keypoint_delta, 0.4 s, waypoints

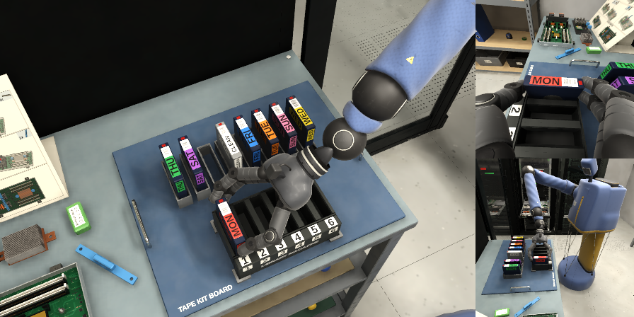R -43 797 378, -78 53 -34, -40 -1 92, 96, tips 0 -62 176, 15 57 178, -15 57 178. Base. Camera 900, -4 84 55, 100 4 0

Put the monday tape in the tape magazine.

R499497499506502492498502509t500495500i500506500m500506500 B500500500
